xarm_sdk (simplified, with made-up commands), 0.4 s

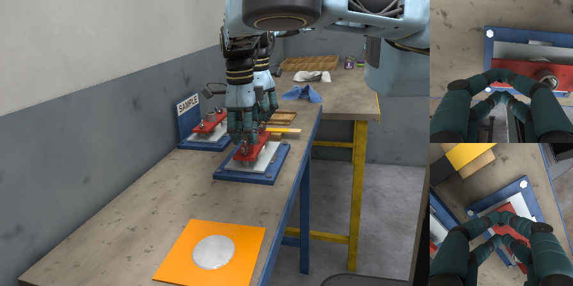R 384 -4 99, 0 0 -100, -83 56 0, 0, tips 19 -7 130, 19 5 131, -19 7 131, -19 -5 131. L 397 140 98, 0 -1 -100, -2 -100 1, 0, tips 18 3 130, 19 -7 131, -19 -5 131, -19 5 131. Base. Camera 235 839 378, 30 -88 -37, -95 -28 -10
right.set_servo_cartesian([383.5, -4.4, 98.8, -180.0, -0.2, -123.8])
right.set_gripper_position(0)
right.move_thumb(18.8, -7.4, 130.4)
right.move_index(18.6, 5.4, 131.1)
right.move_middle(-18.6, 7.5, 130.8)
right.move_ring(-18.6, -5.3, 131.0)
left.set_servo_cartesian([397.5, 139.9, 98.3, 179.6, 0.0, -1.2])
left.set_gripper_position(0)
left.move_thumb(18.3, 2.5, 129.6)
left.move_index(18.6, -6.7, 130.5)
left.move_middle(-18.6, -4.6, 130.7)
left.move_ring(-18.6, 4.6, 130.8)
base.move(0.0, 0.0, 0.0)

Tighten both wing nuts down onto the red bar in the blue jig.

right.set_servo_cartesian([384.1, -3.7, 102.0, -180.1, -0.2, -61.1])
right.move_thumb(18.8, -5.0, 129.4)
right.move_index(18.6, 2.4, 129.1)
right.move_middle(-18.6, 4.4, 128.8)
right.move_ring(-18.6, -1.3, 129.1)
left.set_servo_cartesian([397.6, 140.5, 102.3, 180.1, -0.1, 61.3])
left.move_thumb(18.1, -21.5, 113.6)
left.move_index(18.6, 29.5, 101.8)
left.move_middle(-18.6, 32.6, 100.2)
left.move_ring(-18.6, -33.0, 100.2)
